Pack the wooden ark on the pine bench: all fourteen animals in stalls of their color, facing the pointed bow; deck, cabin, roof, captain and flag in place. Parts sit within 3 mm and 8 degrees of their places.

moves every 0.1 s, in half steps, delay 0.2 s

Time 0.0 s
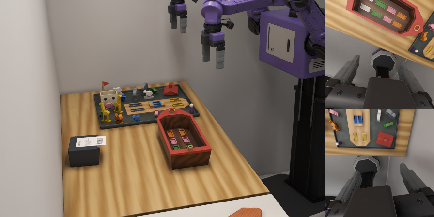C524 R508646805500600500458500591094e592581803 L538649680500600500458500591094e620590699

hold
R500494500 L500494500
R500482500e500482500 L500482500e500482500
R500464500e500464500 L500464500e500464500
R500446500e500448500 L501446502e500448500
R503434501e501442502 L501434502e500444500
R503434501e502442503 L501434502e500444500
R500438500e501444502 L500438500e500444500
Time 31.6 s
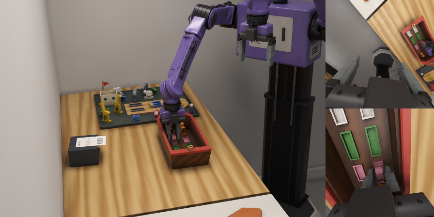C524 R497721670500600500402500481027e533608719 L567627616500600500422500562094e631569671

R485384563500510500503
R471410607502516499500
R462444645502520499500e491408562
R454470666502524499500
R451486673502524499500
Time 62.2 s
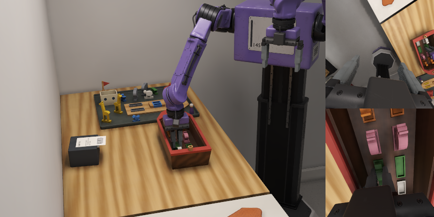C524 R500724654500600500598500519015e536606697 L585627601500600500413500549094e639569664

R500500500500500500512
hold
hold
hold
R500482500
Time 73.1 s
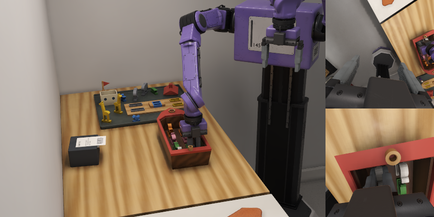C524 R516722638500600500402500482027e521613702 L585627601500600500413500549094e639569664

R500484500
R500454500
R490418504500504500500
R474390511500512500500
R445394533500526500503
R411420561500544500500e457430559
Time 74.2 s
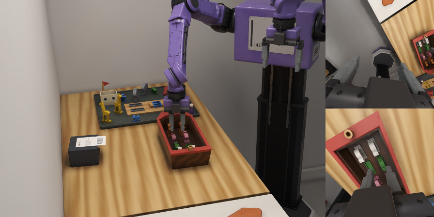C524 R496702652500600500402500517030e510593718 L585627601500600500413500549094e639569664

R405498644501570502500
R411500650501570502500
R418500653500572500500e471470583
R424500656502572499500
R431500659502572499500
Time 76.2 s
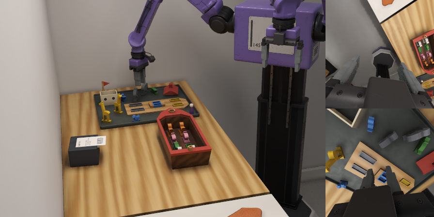C524 R461703783501600499559500581030e502577771 L585627601500600500413500549094e639569664

R569542622501556502500e473538521
R555542586501542502500e474538518
R533530550
hold
hold
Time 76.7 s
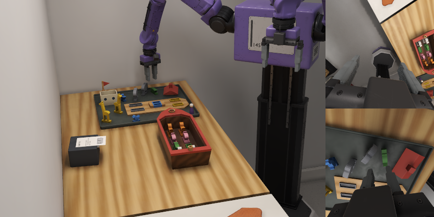C524 R473710809500600500586500551030e498583776 L585627601500600500413500549094e639569664

hold
hold
R500520500e488516500
R500540500e479532504
R500556500
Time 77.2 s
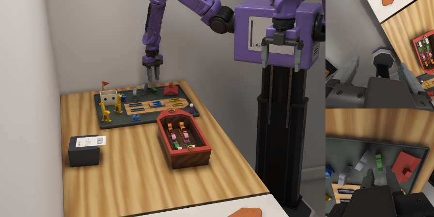C524 R474711810500600500587500549030e497584776 L585627601500600500413500549094e639569664

R500560500
R500554500
R502544499
R502530499
R502518499
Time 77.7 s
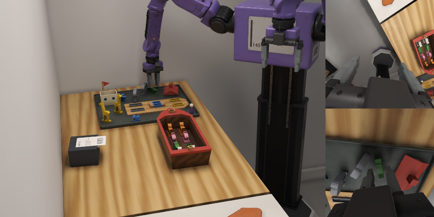C524 R474722810500600500587500549030e493592779 L585627601500600500413500549094e639569664

hold
hold
hold
R500500500500500500470
hold
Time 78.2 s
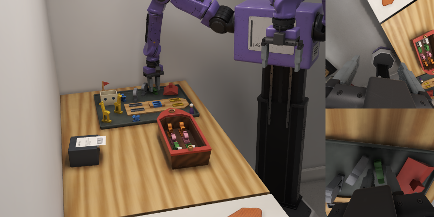C524 R474725810500600500587500549030e492594781 L585627601500600500413500549094e639569664

hold
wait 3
R500470500
R499436498
R493396493500502500500
R485376479
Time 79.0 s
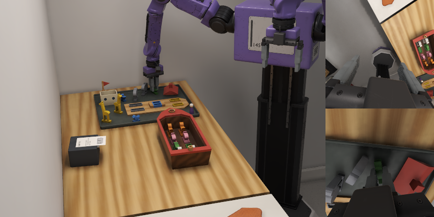C524 R474723810500600500587500549015e493591779 L585627601500600500413500549094e639569664

R465388442499504498500
R445416402499506498500
R435450366499508498500
R436470349500508500500
R446482338500508500500
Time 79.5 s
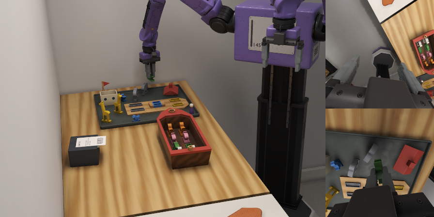C524 R469703803500600500588500547015e499580765 L585627601500600500413500549094e639569664

R460486335500508500500
R474492331499508498500e533508393
R483494330497508499500e538510397
R494498328497508499500e544512403
R502498330498508501500
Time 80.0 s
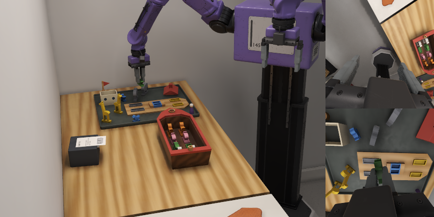C524 R459699771500600501591500541015e504579743 L585627601500600500413500549094e639569664

R514498330498510501500
R522498332498510501500
R533498332500510500500
R542498334500508500500
R550498336500508500500
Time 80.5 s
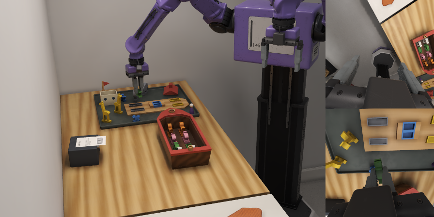C524 R460698733500600500594500535015e518582720 L585627601500600500413500549094e639569664

R557498341497508499500e577518439
R567498344497508499500
R576500348497508499500e572514456
R585500352499508498500e555502476
R591500358500508500500e537492491
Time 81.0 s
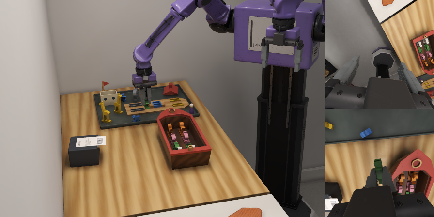C524 R472698700500600500596500529015e534585708 L585627601500600500413500549094e639569664

R599500362500510500500e526488500
R605500368498510501500e522490501
R614502376497510499500e520494497
R621508387497508499500e519502493
R617522408499508498500e516512488
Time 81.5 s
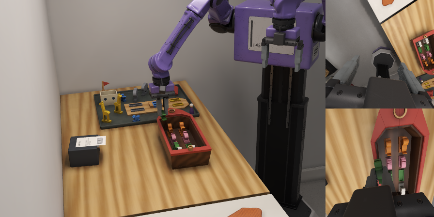C524 R491698671500600501597500523015e541584706 L585627601500600500413500549094e639569664

R603534430e516520483
R569532460500504500500e511518487
Re506510491
R510506494
hold
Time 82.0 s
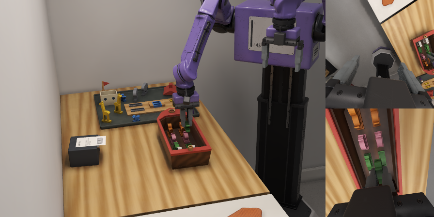C524 R512703656500600501598500519015e544587704 L585627600500600500413500549094e639569664

hold
hold
R500528500
R501556502500502500500
R499580503
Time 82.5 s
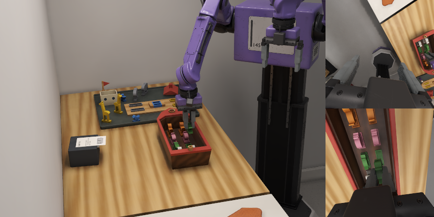C524 R513703655500600500598500519015e544587704 L585627601500600500413500549094e639569664

R498584501
R498572501
R501554502
R501536502
R503524501
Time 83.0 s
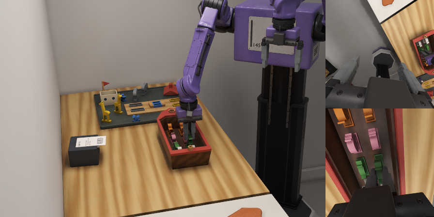C524 R513718655500600501598500518015e541598699 L585627600500600500413500549094e639569664

R500518500
R500514500
R500510500
hold
R500502500
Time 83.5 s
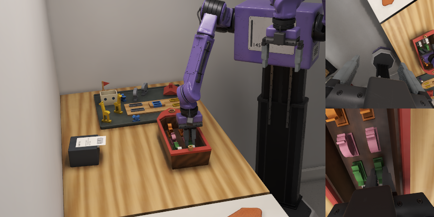C524 R513723656500600500598500518015e540601698 L585627601500600500413500549094e639569664

hold
hold
hold
R500500500500500500512
hold
hold
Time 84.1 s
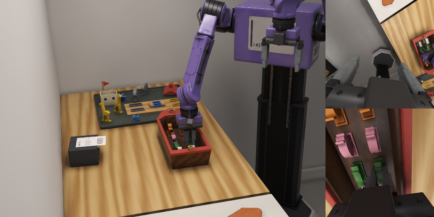C524 R513723655500600501598500518016e540601698 L585627601500600500413500549094e639569664

hold
R501484502
R500454500
R496418505500502500500
R485386514500508500500
R465386542500520500500
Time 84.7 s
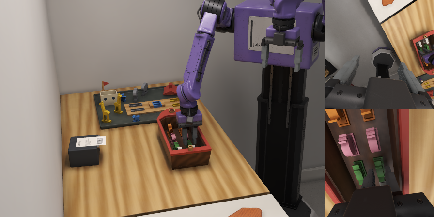C524 R513718656500600500598500518027e541597699 L585627600500600500413500549094e639569664

R435410577500536500500
R413444611502550499536
R404472634502558499500
R407486643502562499500
R414492651500564500500
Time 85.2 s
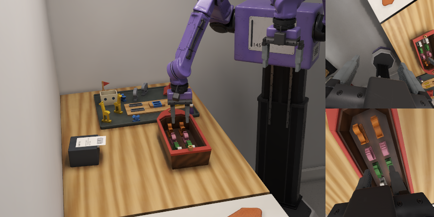C524 R502701668499600500600501497059e540584707 L585627601500600500413500549094e639569664

R423494655500564500500
R431494659500564500500
R439498661502562499500
R446504664503562501500
R456512665503562501500
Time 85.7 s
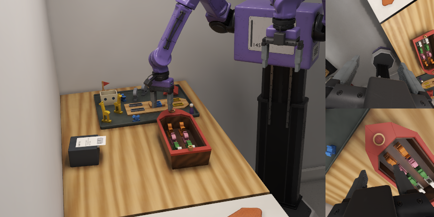C524 R484700702500600500587500450063e527575720 L585627601500600500413500549094e639569664

R466524666501562502500
R474534666501562502500
R484546666501560502500
R495554665502560499500
R505562661502558499500
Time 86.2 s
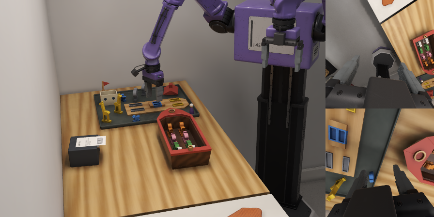C524 R476705735500600500557500418063e514574734 L585627601500600500413500549094e639569664

R511568648502554499500
R516574626501546502500
R516564591501532502500
R511542552501518502500
hold
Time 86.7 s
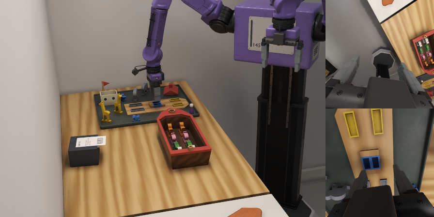C524 R478718764500600499525499403063e498582755 L585627601500600500413500549094e639569664

hold
hold
hold
R499508498
R499516498
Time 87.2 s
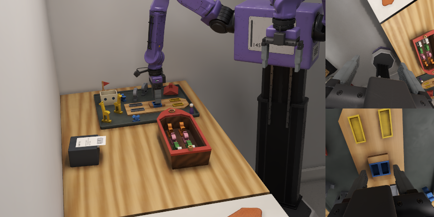C524 R478721766500600500521500402063e496584758 L585627600500600500413500549094e639569664

R499526498
R499530498
R499526498
R500518500
hold
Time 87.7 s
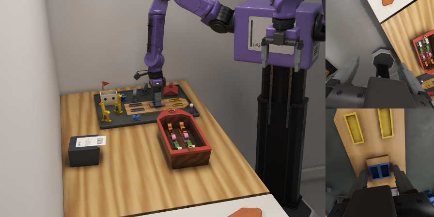C524 R478725766500600500521500402063e494588760 L585627601500600500413500549094e639569664

hold
hold
R500500500500500500467
hold
R500500500
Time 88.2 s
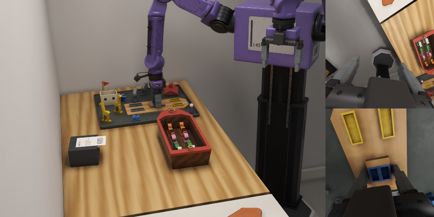C524 R478726766500600500522500402053e493589760 L585627601500600500413500549094e639569664

hold
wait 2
R500474500
R500446500e531454481
R500406500e556424466
R502378499e578408455
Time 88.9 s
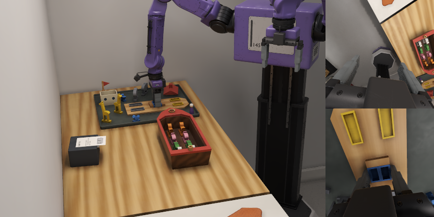C524 R478723766500600500522500402050e495586759 L584627601500600500413500549094e639569664

R501362495500498500500e597404441
R497360483500492500500e606414435
R487388447502476499500e593440429
R476422407502460499500e572468426
R471458372502446499500
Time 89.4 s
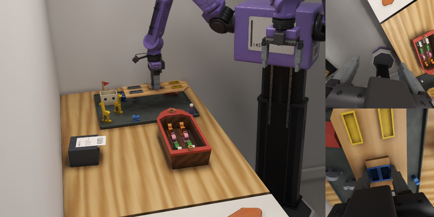C524 R477698764500600500526500403050e513568748 L585627601500600500413500549094e639569664

R473480355500440500500
R478492349500438500500
R484496348498438501500
R492500348498438501500
R498502347497436499500
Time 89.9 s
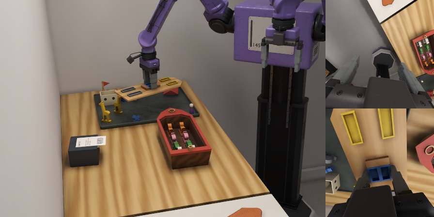C524 R473693739500600501558501419050e520568736 L585627600500600500413500549094e639569664

R504504345497436499500
R508506345497436499500
R514506346498438501500
R519506348498438501500
R525504349498438501500
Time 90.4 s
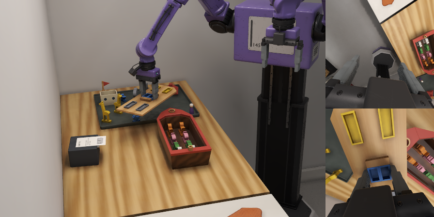C524 R473694705500600501590500456050e524575723 L585627601500600500413500549094e639569664

R528506350497438499500
R533510351497438499500
R535518357497440499500
R535530373498446501500
R529538398498456501500
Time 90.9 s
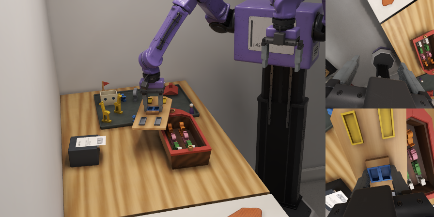C524 R479696675500600501600500498050e527583712 L585627601500600500413500549094e639569664

R521532435498472501500
hold
hold
hold
hold
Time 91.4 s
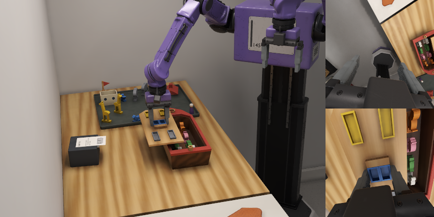C524 R484702661500600500598500519050e528591707 L585627600500600500413500549094e639569664

hold
R525500503
R555502509
R578504513
R588504517
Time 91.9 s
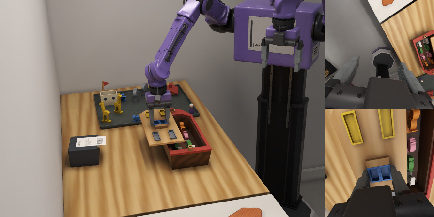C524 R485702661500600500598500519050e528591707 L585627600500600500413500549094e639569664

R588504517
R582506516
R558506511
R532508506
R511516503499502498500
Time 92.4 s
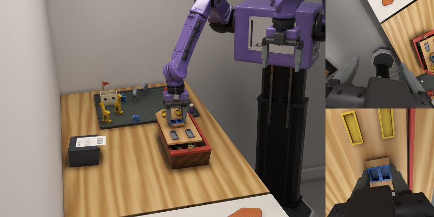C524 R502703664499600500598501519050e538585706 L585627601500600500413500549094e639569664

R503524501
R500526500
R500520500500500500500
R500514500
R501512502
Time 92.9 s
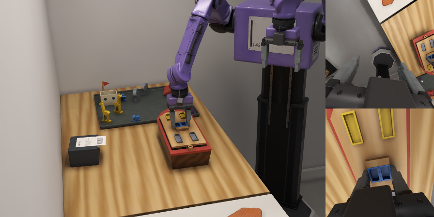C524 R504708665500600500598500518050e538587705 L585627601500600500413500549094e639569664

R501512502
R500512500
hold
hold
hold
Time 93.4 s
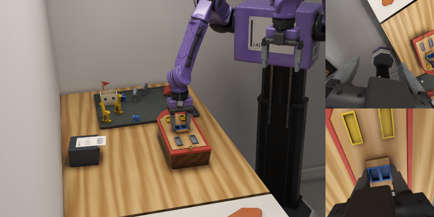C524 R505710665500600500598500518050e538589704 L585627601500600500413500549094e639569664

R500500500500500500511
hold
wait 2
R501496502
R499472503
R493446511500498500500
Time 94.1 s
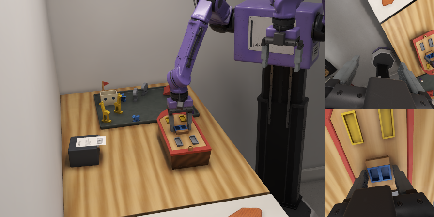C524 R504710665500600500598500518061e538589704 L585627601500600500413500549094e639569664

R467434541500490500500e481444546
R436438576500482500468e458442561
R413458607500474500500
R399474623500470500500
R396486629500468500500
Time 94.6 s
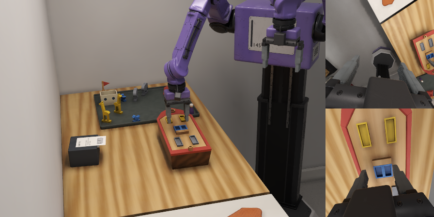C524 R499700672500600500597500524041e533579713 L585627600500600500413500549094e639569664

R396490629502468499500
R398492628502468499500
R398492628502468499500
R397492631501468502500
R394492630501470502500
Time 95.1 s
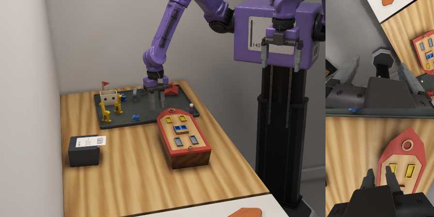C524 R477697698500600500589500545029e517575729 L585627601500600500413500549094e639569664

R394492630501470502500e438510594
R394492630501470502500e440516598
R396492629501468502500
R396494629501468502500
R396500629503468501500
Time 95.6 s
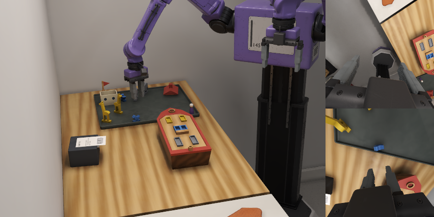C524 R455695724500600499577500564029e504577749 L585627601500600500413500549094e639569664

R397508626503470501500
R408524615503474501500
R424536594501478502500
R452532560
hold
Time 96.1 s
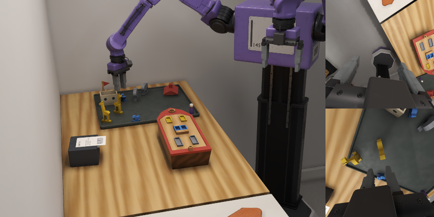C524 R435697749500600500562500579029e494587764 L585627601500600500413500549094e639569664

hold
R500498500
R502498499500500500500
hold
hold
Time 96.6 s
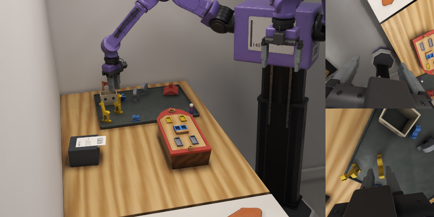C524 R430700754500600500558500581029e492590766 L585627601500600500413500549094e639569664

hold
R500528500
R500558500e480540503
R498584501e473558502
R496588500e473562502
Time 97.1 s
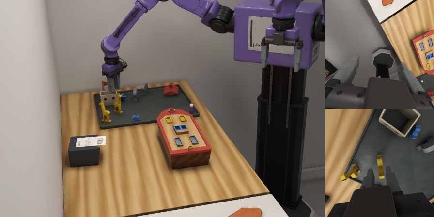C524 R430702754500600500558500581029e491593766 L585627601500600500413500549094e639569664

R498576501
R501556502
R503534501
R502518499
hold
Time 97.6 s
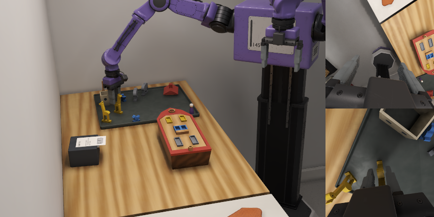C524 R430718755500600500558499581029e487603766 L584627601500600500413500549094e639569664

hold
hold
R500500500500500500471
hold
hold
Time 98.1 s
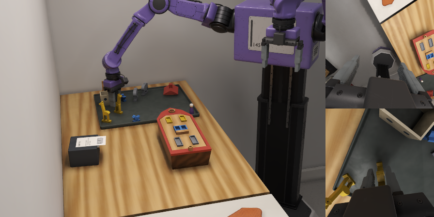C524 R430719754500600500558500581027e487604766 L585627601500600500413500549094e639569664

hold
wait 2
R502470499
R506440494500494500500
R526416470500472500500
R549414446500448500500
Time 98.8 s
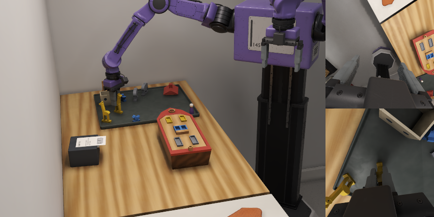C524 R430717754500600500558500581015e487603766 L585627601500600500413500549094e639569664

R569422425502428499500
R577432418502418499500
R579442414502414499500e537440496
R580450412501414497500
R581456413501414497500
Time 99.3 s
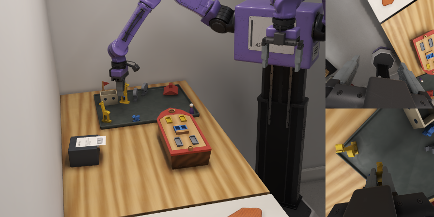C524 R442700741499600500516500599015e495585764 L585627600500600500413500549094e639569664

R580460412499414498500
R580470412500414500500
R580480412500414500500
R580490412500414500500e508492486
R578494413499414498500e502500487
